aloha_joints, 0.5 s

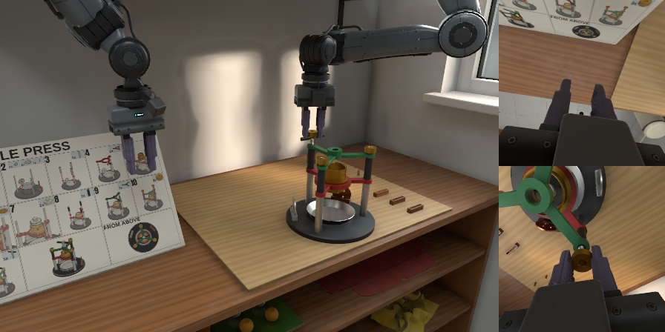R joints -19 16 -33 114 -68 -88 -48, 166 -81 230, 1 0 -100, 45 89 0, 27. L joints -31 79 -32 123 -34 -38 102, 140 379 237, 0 0 -100, 0 -100 0, 30. Torso joints 774. Base. Camera -580 556 505, 80 -48 -36, -51 -86 -1
[-0.538, 1.375, -0.560, 2.139, -0.596, -0.665, 1.778, 0.32, -0.335, 0.278, -0.578, 1.992, -1.194, -1.534, -0.846, 0.28, 0.774, 0.000, 0.000, 0.000]

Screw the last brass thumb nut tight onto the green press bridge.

[-0.538, 1.375, -0.560, 2.139, -0.597, -0.666, 1.779, 0.32, -0.285, 0.395, -0.721, 1.975, -0.871, -1.456, -0.480, 0.00, 0.773, 0.000, 0.000, 0.000]
